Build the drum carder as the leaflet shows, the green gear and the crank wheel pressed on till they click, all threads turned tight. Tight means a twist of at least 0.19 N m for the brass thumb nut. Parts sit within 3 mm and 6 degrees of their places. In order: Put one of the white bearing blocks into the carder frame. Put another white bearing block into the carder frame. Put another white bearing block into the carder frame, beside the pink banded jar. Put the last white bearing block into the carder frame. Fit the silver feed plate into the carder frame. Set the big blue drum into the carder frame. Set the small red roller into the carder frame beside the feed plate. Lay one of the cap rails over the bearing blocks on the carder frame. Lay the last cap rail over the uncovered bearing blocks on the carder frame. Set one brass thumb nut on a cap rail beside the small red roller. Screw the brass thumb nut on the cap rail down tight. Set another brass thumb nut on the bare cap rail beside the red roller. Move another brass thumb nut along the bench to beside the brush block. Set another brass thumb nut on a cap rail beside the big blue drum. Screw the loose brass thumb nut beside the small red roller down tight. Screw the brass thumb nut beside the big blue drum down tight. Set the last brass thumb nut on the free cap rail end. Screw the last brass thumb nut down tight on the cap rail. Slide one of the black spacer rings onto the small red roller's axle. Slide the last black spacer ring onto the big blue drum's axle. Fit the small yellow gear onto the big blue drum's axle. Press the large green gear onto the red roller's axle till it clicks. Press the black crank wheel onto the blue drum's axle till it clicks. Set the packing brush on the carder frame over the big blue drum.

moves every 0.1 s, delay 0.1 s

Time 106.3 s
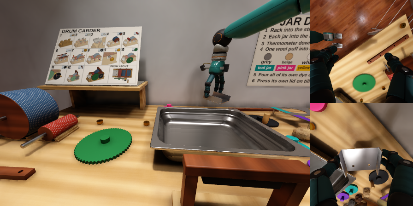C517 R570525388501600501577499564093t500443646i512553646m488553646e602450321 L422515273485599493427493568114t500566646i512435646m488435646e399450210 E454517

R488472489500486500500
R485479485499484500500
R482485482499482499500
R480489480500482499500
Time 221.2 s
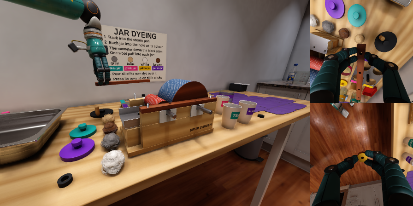C517 R584505287500600501479499598013t500485644i512516646m488514646e614455218 L453511365506600495440508579013t500514644i512484646m488484646e399453312 E527517

L548492483501511500500
L548492483501511500500
L546494483501511500500
L542501484500511500500
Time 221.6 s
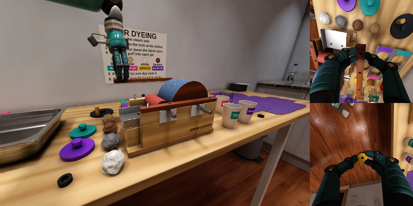C517 R584505287500600501479499598013t500485644i512516646m488514646e614455218 L471508359505600495452506588013t500514644i512484646m488484646e409452316 E527517

L535507487500509499500
L520511493
L506513498
L500510500500500500500
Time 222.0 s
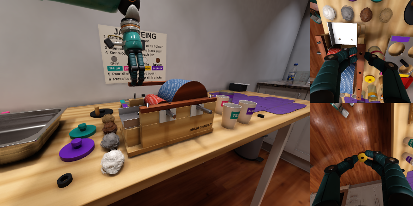C517 R584505287500600501479499598013t500485644i512516646m488514646e614455218 L481512355505600495459507591013t500514644i512484646m488484646e415454318 E527517

L499505500
L500502500
hold
hold
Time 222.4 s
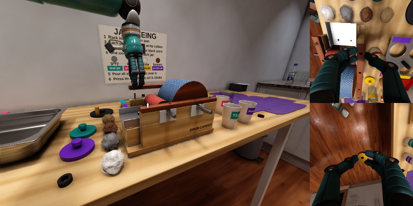C517 R584505287500600501479499598013t500485644i512516646m488514646e614455218 L481514355505600495459506591013t500514644i512484646m488484646e415454319 E527517

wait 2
L500501499499500499500
L500503498497500498500t500465477i500532483m500532482
L499504497496500497500
L500503497496500497500
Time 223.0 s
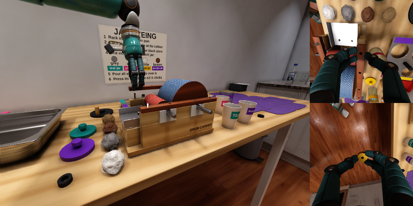C517 R584505287500600501479499598013t500485644i512516646m488514646e614455218 L481515354507599491460511591013t500514644i512484646m488484646e414455319 E527517

L500502498
hold
hold
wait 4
L499501500500501500500
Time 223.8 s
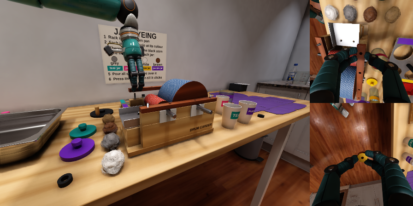C517 R584505287500600501479499598013t500485644i512516646m488514646e614455218 L481516353508599489460513591013t500514644i512484646m488484646e414456319 E527517

hold
L499501500
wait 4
L501501500
L501502500
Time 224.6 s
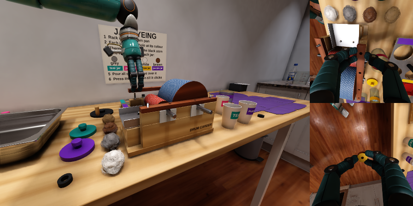C517 R584505287500600501479499598013t500485644i512516646m488514646e614455218 L481516353508599489460513591013t500514644i512484646m488484646e414456319 E527517

L501504500
L500504500
L500504500
L500503500
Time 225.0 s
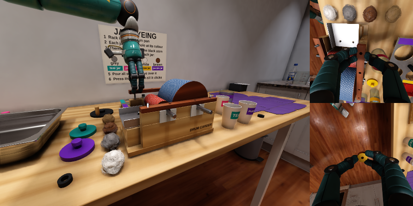C517 R584505287500600501479499598013t500485644i512516646m488514646e614455218 L481518353508599489460513591013t500514644i512484646m488484646e414457319 E527517

L500502500
hold
hold
L500506500e501499500
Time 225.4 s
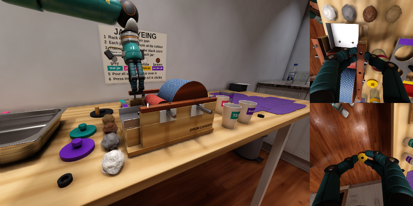C517 R584505287500600501479499598013t500485644i512516646m488514646e614455218 L481518353508599489460513591013t500514644i512484646m488484646e414457319 E527517

L500512500
L500511500
L500508500
hold
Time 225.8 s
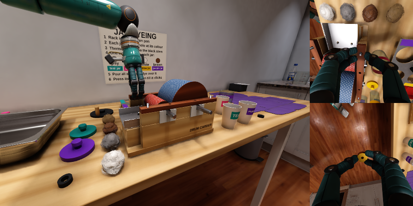C517 R584506287500600501479499598013t500485644i512516646m488514646e614455218 L481523353508599489460513591013t500514644i512484646m488484646e414458319 E527517

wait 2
L500501500t500472485i500525488m500526488
Lt500490496i500509497m500509497
Lt500501500i500499500m500499500
L500499500t500502500i500498500m500498500
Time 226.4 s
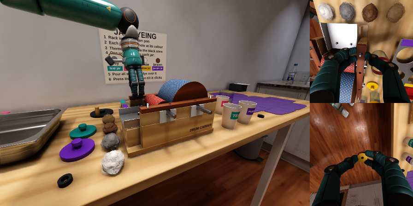C517 R584506287500600501479499598013t500485644i512516646m488514646e614455218 L481523354508599489461513591015t500515645i512484646m488484646e414458319 E527517

L499489501t500503500i500497500m500497500
L497478502t500503500i500497500m500496500
L486475503500498500500t500508500i500493500m500493500
L473479505500497501500i500494500
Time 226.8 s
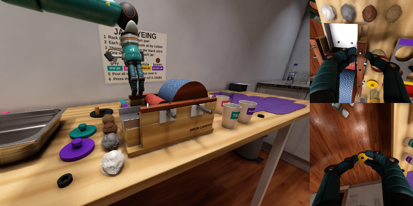C517 R584505287500600501479499598013t500485644i512516646m488514646e614455218 L478516354508599489460513591024t500520645i512479646m488479647e412455318 E527517

L462487507500496501500t500506501i500496500m500496500
L458494509501495501500
L452501510501494502500
L449506510501494502500
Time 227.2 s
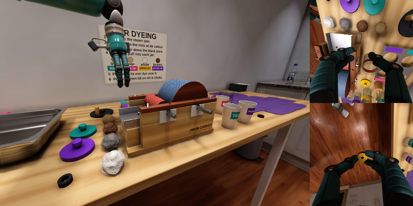C517 R584505287500600501479499598013t500485644i512516646m488514646e614455218 L461512358507599491453511587034t500526646i512475646m488475647e401454313 E527517

L448509511500494501500
L448511511500493501500
L447513511501493502500
L451513510501494502500
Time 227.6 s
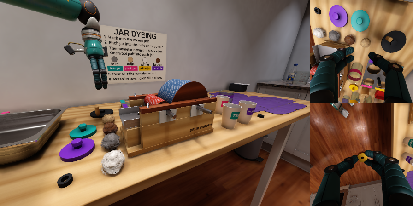C517 R584505287500600501479499598013t500485644i512516646m488514646e614455218 L438517363506600492444510582034t500526646i512475646m488475647e390455307 E527517

L470508506501496501500
L489503502
hold
L501500500
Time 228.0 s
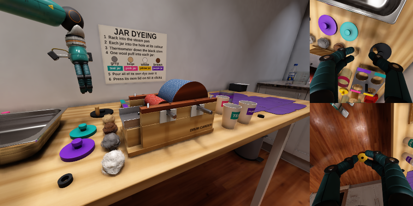C517 R584505287500600501479499598013t500485644i512516646m488514646e614455218 L430519364505600493441509581034t500526646i512475646m488475647e387455305 E527517

hold
hold
B499501503
B497503510
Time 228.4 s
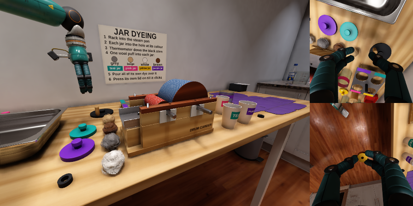C517 R584506287500600501479499598013t500485644i512516646m488514646e614455218 L430519364505600493441508581034t500526646i512475646m488475647e387455305 E527517

B494506520
B491510531
B488513541
B485515551
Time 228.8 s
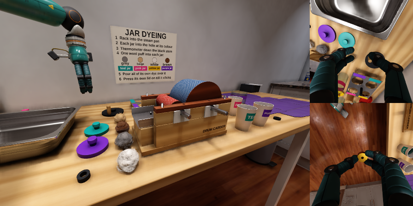C517 R584506287499600501479499598013t500485644i512516646m488514646e614455218 L430519364505600493441508581034t500526646i512475646m488475647e387455305 E527517

B483517558
B481519565
B479521571
B477522576
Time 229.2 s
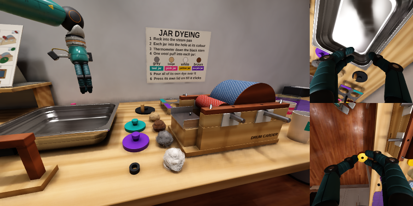C517 R584506287500600501479499598013t500485644i512516646m488514646e616455215 L430519364505600493441508581034t500526646i512475646m488475647e392455308 E527517

B476523579
B476523580
B476523579
B476522578
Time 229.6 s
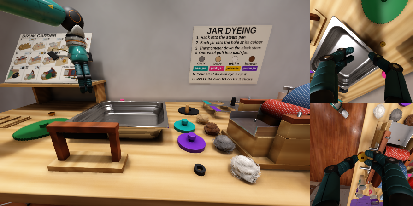C517 R584505287500600501479499598013t500485644i512516646m488514646e614455218 L430519364505600493441509581034t500526646i512475646m488475647e387455305 E527517

B477522575
B479521572
B481519564
B483517557
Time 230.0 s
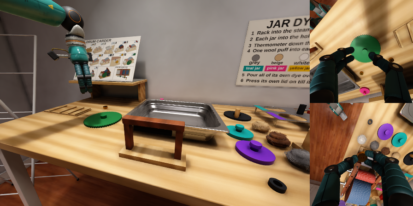C517 R584505287500600501479499598013t500485644i512516646m488514646e616455216 L430519364506600493441509581034t500526646i512475646m488475647e391455307 E527517

B485514549
B488512540
B491509530
B495506520
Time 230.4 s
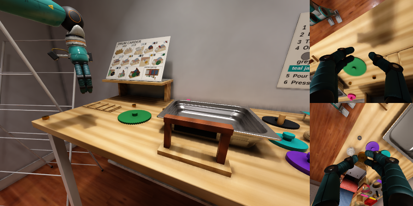C517 R584505287500600501479499598013t500485644i512516646m488514646e614455219 L430519364506600493441509581034t500526646i512475646m488475647e388455305 E527517

B498503510
hold
hold
hold
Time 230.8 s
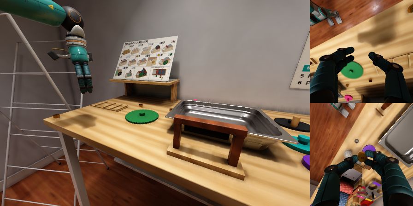C517 R584506287500600501479499598013t500485644i512516646m488514646e614455218 L430519364505600493441509581034t500526646i512475646m488475647e387455305 E527517

hold
hold
E489500
E466500
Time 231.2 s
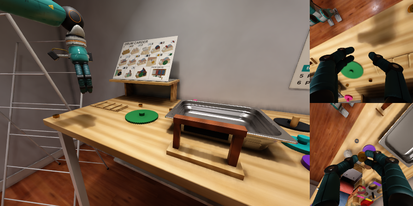C517 R584505288500600501478499598013t500485644i512516646m488514646e614455219 L429519364505600493441508580034t500526646i512475646m488475647e387455304 E526517

E434500
E401500
E374500
E357500
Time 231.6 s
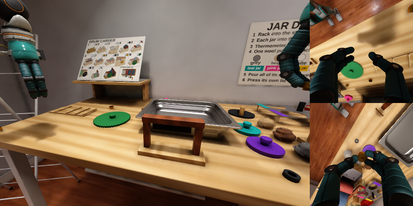C517 R559505315499600501445499584013t500485644i512516646m488514646e612455261 L387519331507600496416508554034t500526646i512475646m488475647e369455261 E506517

E349500
E352500
E367500
E392500
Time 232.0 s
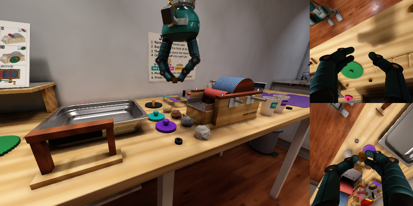C517 R498505335499600500406499535013t500485644i512516646m488514646e573455323 L350519247508600501401508494034t500526646i512475646m488475647e377455179 E469517

E424500
hold
hold
hold
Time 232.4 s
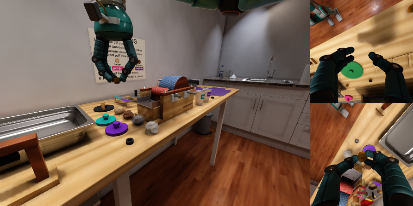C517 R472505332499600500400499510013t500485644i512516646m488514646e547455340 L351519209508600503405508469034t500526646i512475646m488475647e395455150 E455517

hold
hold
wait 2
R508501508500488500500
R515502516500475500500
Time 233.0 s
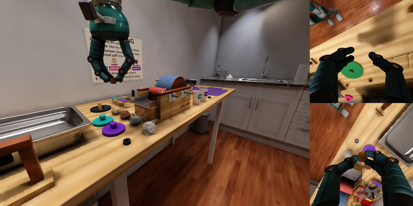C517 R471505332499600500400499507013t500485644i512516646m488514646e547456340 L352519208508600503406508468034t500526646i512475646m488475647e395455150 E454517

R519502520500470500500
R519502520500470500500
R518502519501471500500
R517502518501471500500
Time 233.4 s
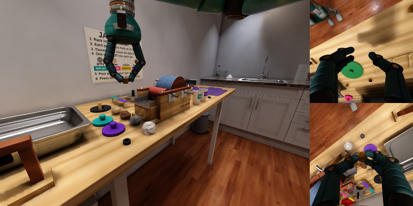C517 R480506340499600499407498464013t500485644i512516646m488514646e556457340 L352519208508600503406508468034t500526646i512475646m488475647e395455150 E454517

R518502519500470499500
R518502519500470499500e516499499
R518502519500470500500
R518502519500470500500
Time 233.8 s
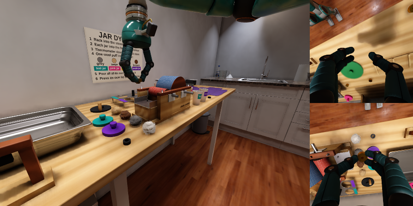C517 R487507348500600498431499428013t500485644i512516646m488514646e562457340 L352519208508600503406509468034t500526646i512475646m488475647e395455150 E454517

R518501519500470500500
R518502519500470500500
R518502519500470500500
R518502519500471500500
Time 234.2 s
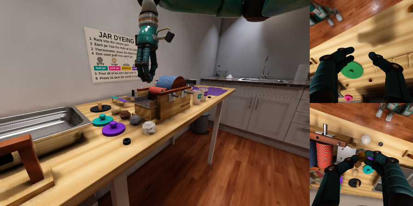C517 R495508356500600497468498405013t500485644i512516646m488514646e568459339 L352519208508600503406508468034t500526646i512475646m488475647e395455149 E454517

R518502519500470501500
R518503518500470501500
R518505518500472500500e510498497
R515507516500475500500
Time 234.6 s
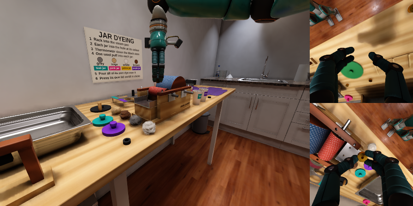C517 R504510365501600497516496401013t500485644i512516646m488514646e573459338 L352519208508600503406508468034t500526646i512475646m488475647e395455150 E454517

R509510510500484500500
R503513503500494500500
R500510500
hold
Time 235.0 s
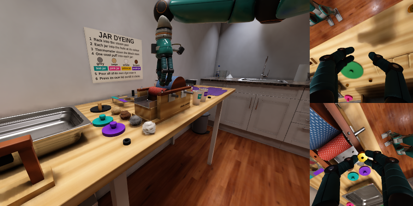C517 R507514368501600496530496405013t500485644i512516646m488514646e574460338 L352519208508600503406509468034t500526646i512475646m488475647e395455150 E454517

R500501500
hold
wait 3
R498501500
R497502500
